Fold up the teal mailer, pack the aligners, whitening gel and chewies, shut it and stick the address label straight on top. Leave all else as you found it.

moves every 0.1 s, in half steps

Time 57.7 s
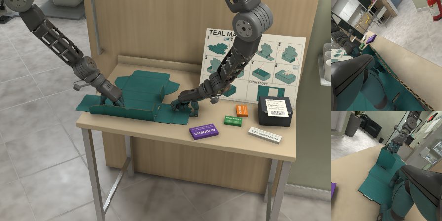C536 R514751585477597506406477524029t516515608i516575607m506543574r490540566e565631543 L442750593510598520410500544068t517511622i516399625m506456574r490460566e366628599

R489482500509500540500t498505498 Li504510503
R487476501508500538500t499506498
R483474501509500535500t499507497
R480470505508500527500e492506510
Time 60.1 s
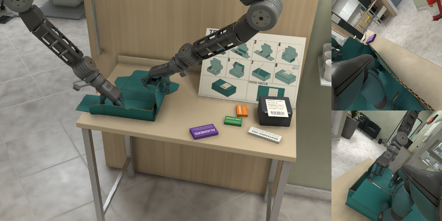C536 R484726592482598505405481523026t516518607i516575607m506543574r490541566e576625551 L441750593509597520410500543068t516510622i515398624m506456574r490460566e366628598

R517498494e514490507
R542498490498502501500e531476510
R558492487e539468504
R561484484500500500500t499498500i499502500e539462493
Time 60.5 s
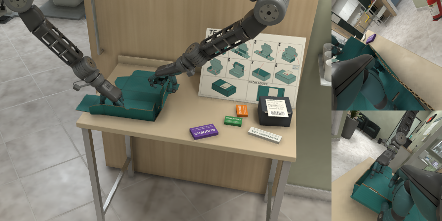C536 R493725590482598504405481524026t516518606i516575607m506543574r490541566e581621552 L441750593509597520410499543068t516510622i515398625m506456574r490460566e366628598

R551474486501500497500
R531472490499500494500t498493505i499506505
R498476496497498493500t499495505 L493524503
R469486503496498491500t500495506i499508510 L494514505t502496501i505512503
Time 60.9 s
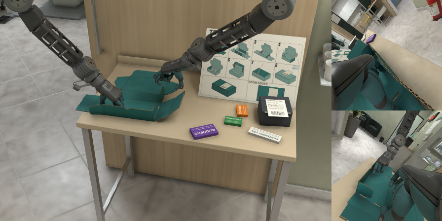C536 R497719589486599503404485523035t515512611i515581612m506543574r490541566e586616549 L441750593509597520410499543068t517510623i516398625m506456574r490460566e366628598

R444496508497500488500t501495508 L492500506502498505500
R434504510496500486500t501496508i500506509 L492476506502496505500t501495502i504516504
R429508512498500486500t500494509i501502506 L491444509502496505500t498499502
R434512514498502486500i501502504 L494422501502496504500t497495501i496499499
